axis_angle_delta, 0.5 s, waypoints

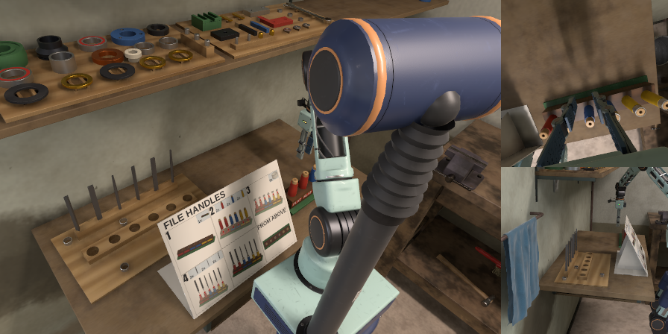R 454 -362 150, 0 0 -100, 11 -99 0, 38. Base. Camera -199 480 942, 57 -50 -65, -60 -80 9

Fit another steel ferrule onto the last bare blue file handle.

position: 4.2 19.0 -0.1; rotation: 0.17 -0.98 0.08 4.1
base: 0.0 0.0 0.0
